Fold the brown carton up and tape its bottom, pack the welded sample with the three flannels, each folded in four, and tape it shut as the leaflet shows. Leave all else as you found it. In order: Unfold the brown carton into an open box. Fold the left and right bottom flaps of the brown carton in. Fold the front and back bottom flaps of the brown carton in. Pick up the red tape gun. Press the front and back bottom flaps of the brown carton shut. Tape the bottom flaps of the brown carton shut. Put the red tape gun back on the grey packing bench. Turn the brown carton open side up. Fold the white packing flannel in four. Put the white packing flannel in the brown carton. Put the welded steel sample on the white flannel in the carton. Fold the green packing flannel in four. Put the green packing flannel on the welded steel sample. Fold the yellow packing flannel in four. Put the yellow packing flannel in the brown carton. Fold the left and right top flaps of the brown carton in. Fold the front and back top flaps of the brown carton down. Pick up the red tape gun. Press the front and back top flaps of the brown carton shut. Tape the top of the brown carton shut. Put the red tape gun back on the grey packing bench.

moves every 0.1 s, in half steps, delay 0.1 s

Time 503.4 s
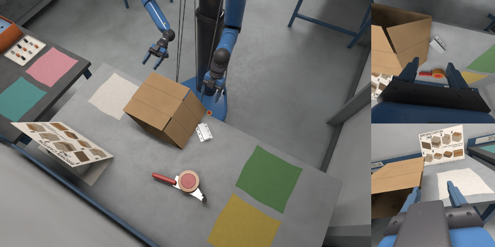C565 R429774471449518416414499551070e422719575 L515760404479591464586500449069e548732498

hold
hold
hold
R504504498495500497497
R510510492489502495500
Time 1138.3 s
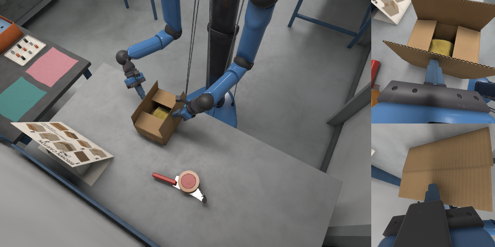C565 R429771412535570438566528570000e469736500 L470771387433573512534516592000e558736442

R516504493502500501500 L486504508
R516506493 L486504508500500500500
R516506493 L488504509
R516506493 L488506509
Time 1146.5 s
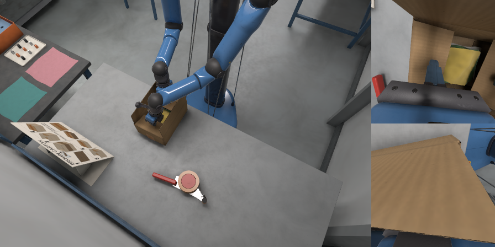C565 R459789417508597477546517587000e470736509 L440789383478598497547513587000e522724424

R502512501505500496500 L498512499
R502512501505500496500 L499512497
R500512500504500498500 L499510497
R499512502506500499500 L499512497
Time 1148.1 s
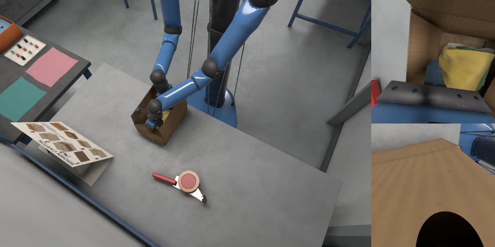C565 R461798420517598493547498588000e469736502 L438798380478598497547513587000e518721421

R505510510507500497500 L495508490
R505508510507500497500 L495506490497500501500
R507506511508500495500 L495506490
R507506511508500495500 L493506489496500502500
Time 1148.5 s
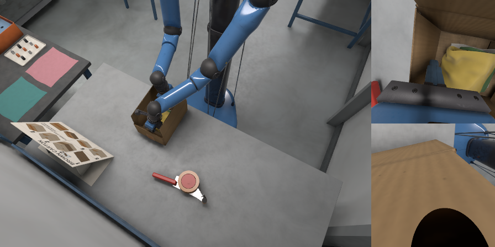C565 R462799422519598497547493588000e468736501 L437799378478597496547514587000e516719419

R507506511508500495500 L495504490
R505506510507500497500 L496504491497500501500
L497502493497500501500
R502504504503500499500 L498502496
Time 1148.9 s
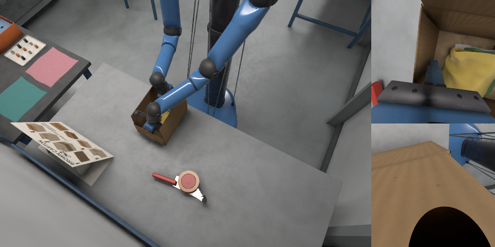C565 R463800424522598503546487588000e468736500 L436800376477597494547516587000e515718418

hold
hold
R499498494496500502500 L503498507503500499500
R494494487490500505500 L506494513506500499500
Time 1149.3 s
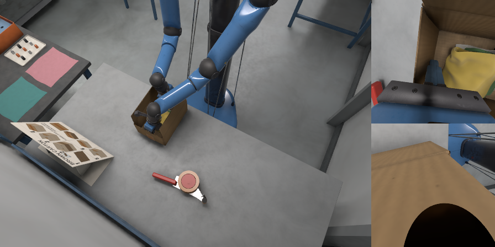C565 R463800425522597503546486588000e468736500 L436800376477597494547517587000e515718418

R489488479484500507500 L512488519
R485480474480500509500 L513480525503500499500
R487468475479500511500 L511468523
R489460479481500512500 L508458517
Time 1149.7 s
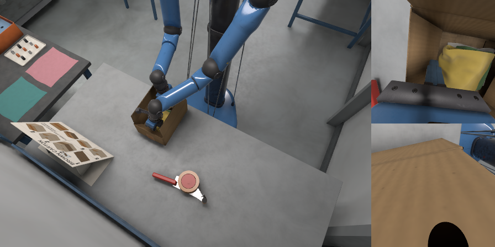C565 R461798420517598493547499588000e469736502 L438798380478598497547513587000e518721421

R492456486482500510500 L508454514
R495454490479500511500 L505454510
R496454495475500513500 L499454502
R500456500473500514500 L495454492
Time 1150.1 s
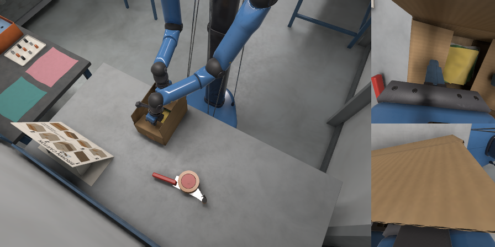C565 R459787416507597475546519587000e470736508 L440787384478598497547513587000e522724424

R501456503474502512500 L495452490
R499454502478502510500 L496452491
R496452500483500504500 L501452494501500503500
R492454497491500499500 L505454496503500507500
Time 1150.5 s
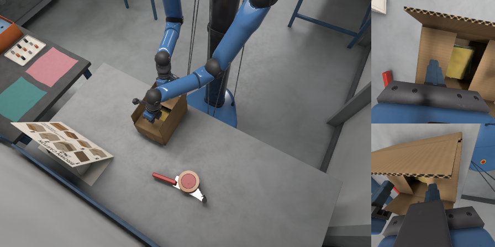C565 R458777417499591458544538581000e471734519 L439776382478597497547513587000e521723423

R492454497495500497500 L506454499503500507500
R492454497496500495500 L507452500503500507500
R490454496497502493500 L509454501503500507500
R488456497498502492500 L510456504503500507500
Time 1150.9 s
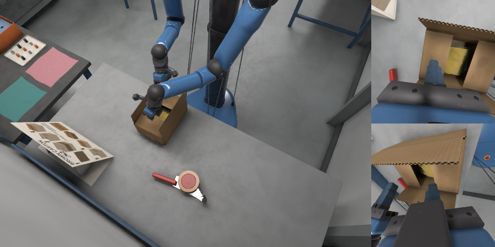C565 R456766416502589454546540579000e472734519 L441766381472596499546514588000e523724423

R482458496496500491500 L517458503504498509500
R477462495495500490500 L524462503506498513500
R471470494494502487500 L533474504508498514500
R462480493493502484500 L540484504507498516500
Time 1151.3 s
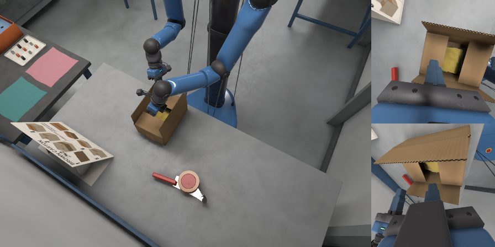C565 R452757415509587451549539578000e473735515 L445757382464593502544515589000e528727423

R459490494494502482500 L543490506507498516500
R458494495494502482500 L543494506508498517500
R457496494493502484500 L542496505508500517500
R457496494493502484500 L542496505507498516500
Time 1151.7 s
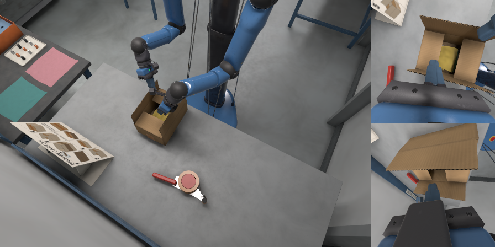C565 R444755414518583447555536575000e473736508 L453755383454589506541515590000e538731427

R457496494493502484500 L543496506507498516500
R455496496493502484500 L543498506508498517500
R457500501492502483500 L543502503508498517500
R459506505493502484500 L543506503507500516500
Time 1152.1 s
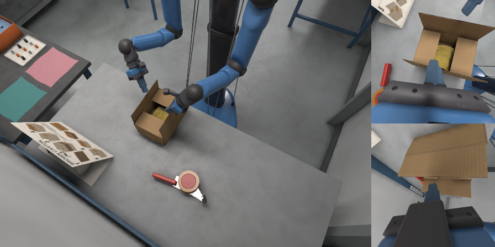C565 R433754413529576442561532572000e470736501 L464754384441580510537515592000e549734432

R466510509495502485500 L537510504504500512500
R472510511496502488500 L531510503504498509500
R479508511496500491500 L525508501505498508500
R484506507497500493500 L516506501503500507500
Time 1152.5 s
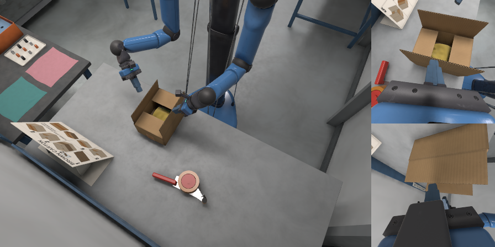C565 R426756415536570438565529571000e466736498 L472756385435575512535515592000e556736438

L509504501
hold
hold
hold
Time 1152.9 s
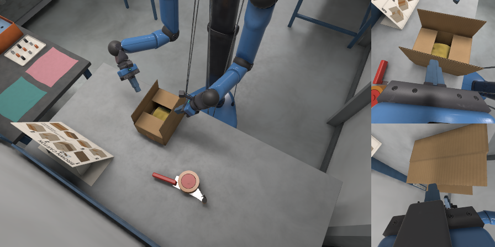C565 R424757415538568438566528570000e465736497 L474757385432572513535515593000e558736440

R502510501 L499510502
R503524499 L496522502
R504534498 L496534502
R504540498 L496542502
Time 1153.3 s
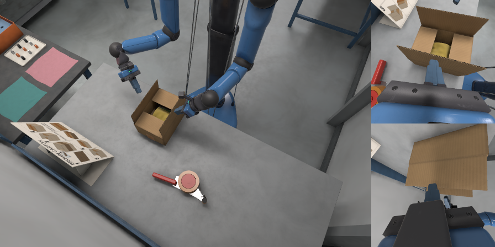C565 R425760415538568438566528570000e466736497 L473760385432573513535515593000e558736441

R506544499 L496544502
R507544497 L495542504
R513530494 L489528507
R516512493 L485514509
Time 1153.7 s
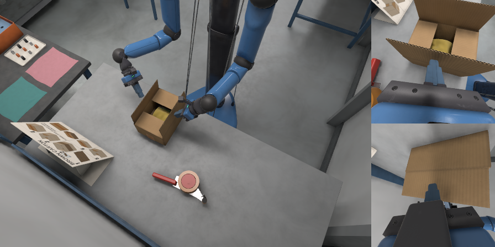C565 R426769415538568438566528570000e467736498 L472769386433573514535515593000e559736442

R510504495 L490504505
hold
hold
hold
hold
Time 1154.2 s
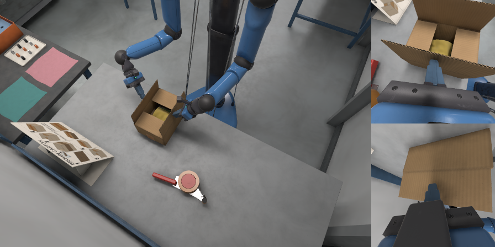C565 R428771413538568438566528570000e469736499 L470771387433573513535515593000e559736442

hold
L497498501
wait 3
R503500499
R506500499501500503500 L495500504499500497500
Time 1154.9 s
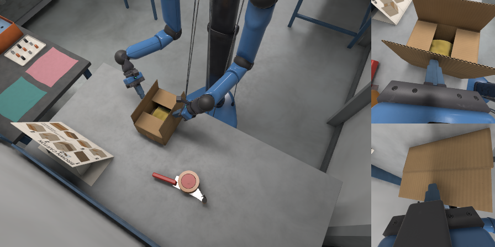C565 R428771413538568438566528570000e469736499 L470771387433573513535515593000e559736442

R507500497 L492500505
R510502495 L490502505
R510502495 L490502505
R510502495 L489502507
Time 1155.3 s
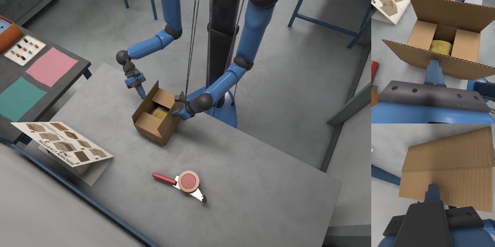C565 R429771413537569438565529570000e469736500 L468771388434574513535515593000e558736441

R511504493502500501500 L489504507498500499500
R513504494 L489504507
R513504494 L489504507
R513504494 L487506506501500498500
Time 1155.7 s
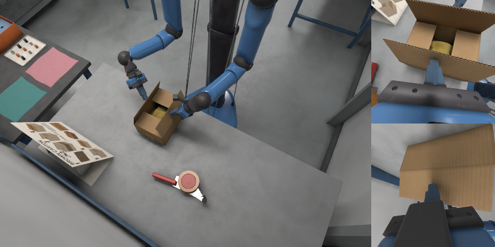C565 R431771412536570438565529570000e470736501 L467771389434574512535516592000e558736441

R513506494500500500500 L487506506
R513508494502500501500 L489506507
R513508494 L489508507498500499500
R514508492 L488508509
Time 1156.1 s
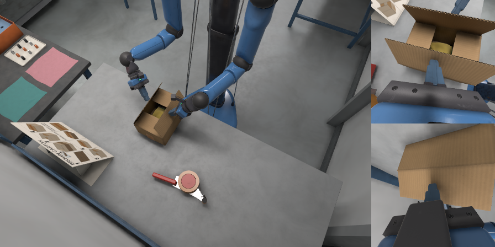C565 R433772411535571438565529570000e471736501 L465772390435575512535515592000e557736441

R514508492500498500500 L489508507
R511506493 L489508507501500498500
R511506493502500501500 L489508507
R514506492 L488506509
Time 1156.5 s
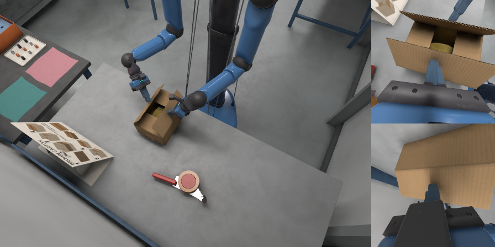C565 R435773410535571439565529571000e471736502 L463773391435575511535516593000e557736441

R514506492 L488506509500502500500
R514504492500498500500 L488504509500502500500
R515502491 L488500509500500500500
R517498492 L486498508
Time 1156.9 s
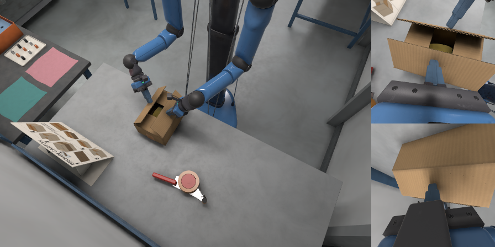C565 R437774409534572440564529571000e471736502 L461774392436576511535516592000e556736440

R516498493498500499500 L486498508500500500500
R516500493 L486498508
R514500492500500500500 L486500508
R514498492 L486500508
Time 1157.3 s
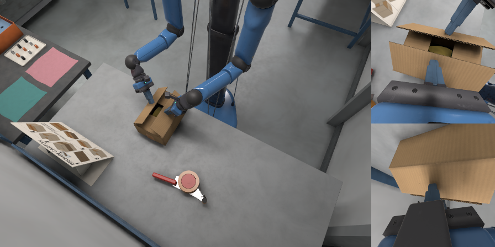C565 R439774407534572439564529571000e472736503 L458774393437577511535516592000e555736440

R514498492 L486498508
R516498493 L485498509
R517500492 L485500509500500500500
R517502492 L486502508
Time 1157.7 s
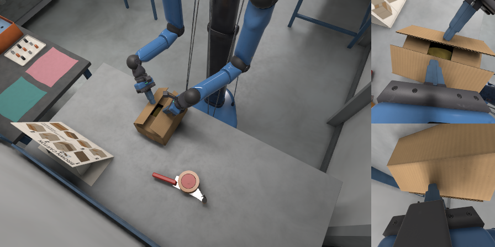C565 R441774406533573440564530571000e472736504 L456773394437577511535516592000e554736440

R517504492500498500500 L486502508
R516504493 L486504508
R514506492 L486506508
R513508494 L489506507500500500500
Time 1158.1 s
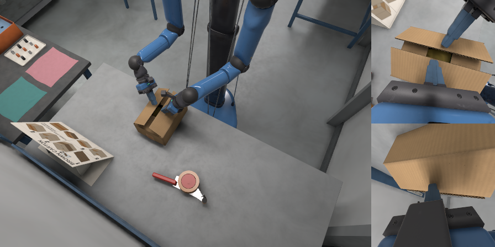C565 R443774405532573440563530571000e472736504 L455774395438578510535516592000e553736439

R510510495501500498500 L490510505
R510512495 L491512506
R509514496500500500500 L492512505500500500500
R509514496 L492514505
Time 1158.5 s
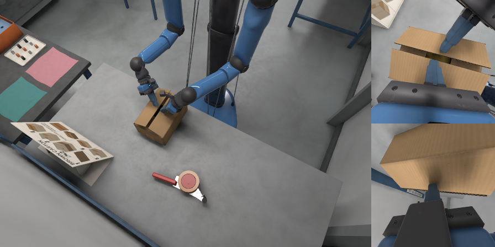C565 R445776404532574440564530571000e472736505 L453776396438578510535516592000e553736439

R508514495 L493514503
R507514497501498498500 L493514503501500498500
R507514497 L495514504
R507514497500500500500 L495514504
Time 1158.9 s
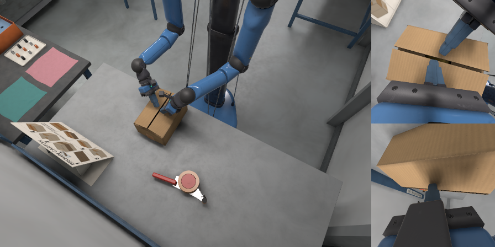C565 R445778404531574441563531571000e472736505 L452778397439579509535516592000e552735439

R507514497 L496514502
L496510502
R504508498501500498500 L496508502500500500500
hold
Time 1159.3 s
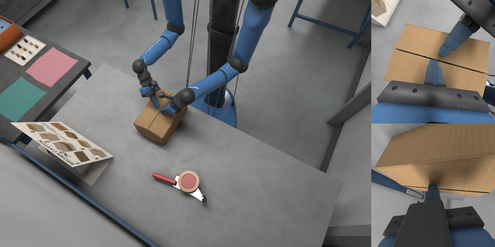C565 R446780404531574440563531571000e472736505 L452780397439579509535516592000e552735439

hold
R503502499 L499502502
R502494501 L499494502
R499484502 L502484501
R495476504 L507472500
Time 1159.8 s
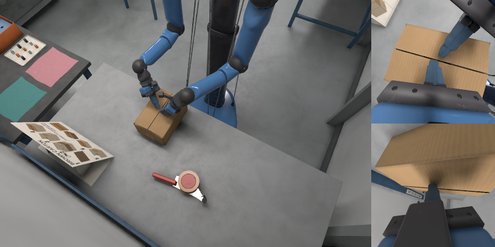C565 R446779404531574440563531571000e472736505 L452779397440579509536516592000e552735439

R490468508498498499500 L512466496
R484468511 L517468492
R481472512500500500500 L521470489
R482476510 L520476491
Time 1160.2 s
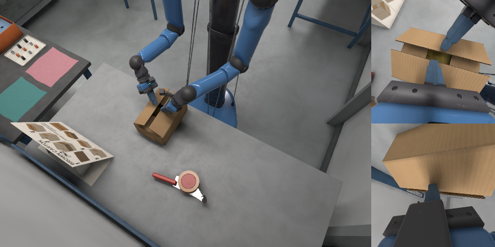C565 R444773405531574440563531571000e472736505 L454773396440579509536516592000e553736439

R483482508500500500510 L517480492501500498510
R481484507502502501507 L510482495501500498507
R477482507504504500512 L507478497500500500514
R467472512508506503500 L510468499
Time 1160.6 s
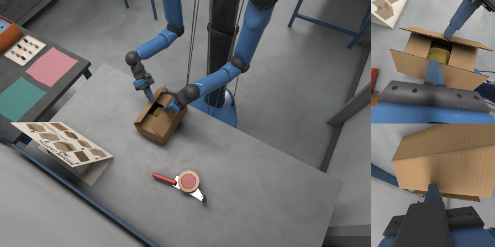C565 R440769407531574440563531571000e472736503 L458768394440579510536516592000e553736439

R453466515511506505519 L513460501500500500519
R440466505514510504500 L515454514502498501500
R432466488517512503505 L514452527505496503516
R430476468518512504500 L509454539507494504500
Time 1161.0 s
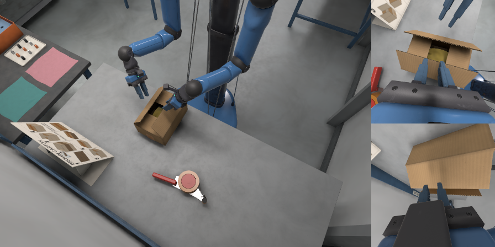C565 R429761410526579445567527569023e467736498 L461758395439579510535515592028e554736439

R432486453519512507506 L508458545510492504513
R434492447519512507500 L508460547510492504500
R435490446518512504506 L507462549510492504513
R437488447517512506500 L507460549508492505500
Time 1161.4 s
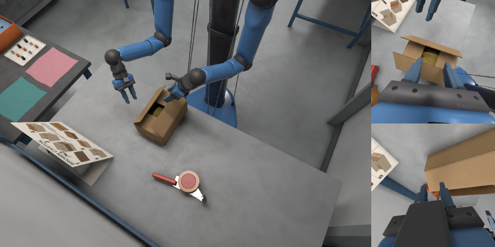C565 R416758402519587454572520567034e454734483 L463750403437577511530511595054e558736443

R434490447517512506506 L507460549508492505513
R434490447517512506500 L507460549510490504500
R437488449517512506505 L507460549510492504510
R444490454515512507500 L506464544508494505500
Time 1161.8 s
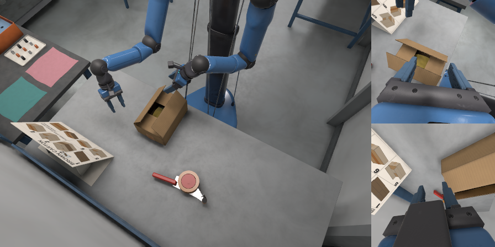C565 R399755388511594467578513562046e441726466 L465740416433574511522505598079e562736446

R450492459513510506500 L506470536508494505505
R462492470510508504500 L506478528505496503500
R475494480505506503500 L505484519503496502500
R489498491 L503490511
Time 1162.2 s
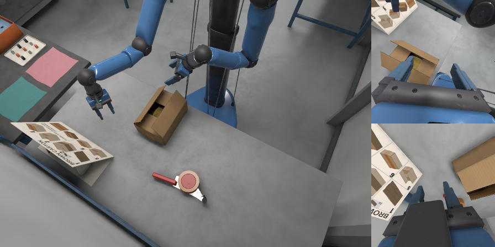C565 R389754380506597475581510557051e433717454 L466733423431571512517501599094e565736448

R497498498
R500500500500500500500
R500500500
hold
